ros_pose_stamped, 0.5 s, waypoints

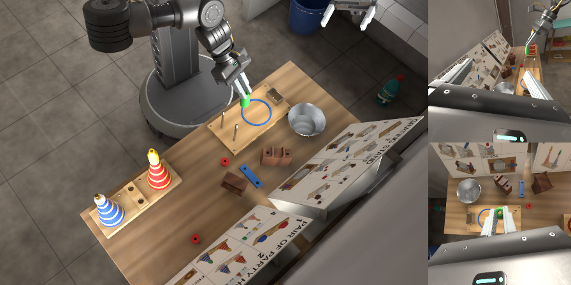R 564 -146 251, 56 18 -81, 31 -95 0, 15. L 572 202 337, 44 -89 -14, -83 -34 -43, 110. Camera 1007 -595 1190, -34 27 -90, 57 82 3
right_pose: {position: {x: 0.5640, y: -0.1459, z: 0.2514}, orientation: {x: -0.939, y: -0.147, z: -0.307, w: 0.050}}
right_gripper: {position: 0.0150}
left_pose: {position: {x: 0.5724, y: 0.2022, z: 0.3367}, orientation: {x: 0.534, y: -0.533, z: 0.621, w: 0.213}}
left_gripper: {position: 0.1100}

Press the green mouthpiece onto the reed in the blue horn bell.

right_pose: {position: {x: 0.5400, y: -0.3419, z: 0.2893}, orientation: {x: -0.951, y: 0.012, z: -0.308, w: -0.006}}
right_gripper: {position: 0.0000}
left_pose: {position: {x: 0.5725, y: 0.2019, z: 0.3368}, orientation: {x: 0.534, y: -0.533, z: 0.621, w: 0.213}}
